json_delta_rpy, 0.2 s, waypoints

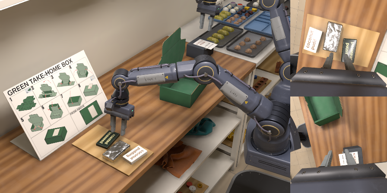R 537 -318 217, 0 21 -98, 96 -26 -5, 41. L 608 459 68, 0 18 -98, 100 -1 0, 35. Base. Camera -60 1496 1065, 39 -73 -56, -89 -46 -1

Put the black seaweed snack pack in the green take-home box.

{"right": {"position": {"x": 0.0, "y": 0.4, "z": -0.1}, "rotation": {"roll": -0.1, "pitch": 0.1, "yaw": -0.1}}, "left": {"position": {"x": 3.4, "y": 11.1, "z": -3.1}, "rotation": {"roll": -0.5, "pitch": 0.3, "yaw": 2.5}}, "base": {"forward": 0.1, "left": -0.2, "turn_left": 0.0}}
